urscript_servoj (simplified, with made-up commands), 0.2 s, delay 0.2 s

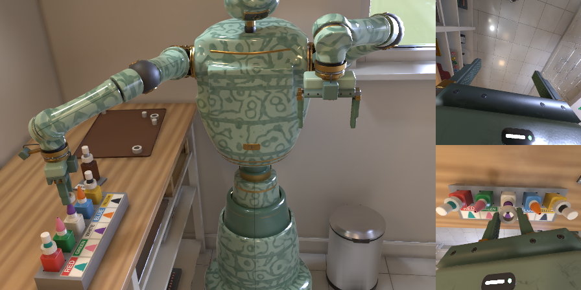R joints 111 2 118 52 -90 -93 -124, 579 -468 1042, 1 1 -100, -97 -24 -1, 35. L joints 131 29 -108 71 162 -124 83, 534 207 1240, 0 0 -100, 0 100 0, 110. Torso joints 352. Base. Camera 1537 102 1746, -86 -14 -49, -12 99 -6
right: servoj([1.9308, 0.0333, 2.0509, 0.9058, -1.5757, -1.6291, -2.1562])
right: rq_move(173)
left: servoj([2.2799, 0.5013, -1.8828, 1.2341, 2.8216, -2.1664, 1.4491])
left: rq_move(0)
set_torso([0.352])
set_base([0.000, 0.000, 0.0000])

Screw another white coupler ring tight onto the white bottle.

right: servoj([1.8835, 0.0415, 2.0907, 0.9099, -1.6007, -1.5466, -2.1950])
right: rq_move(186)
left: servoj([2.2808, 0.5017, -1.8828, 1.2346, 2.8222, -2.1668, 1.4496])
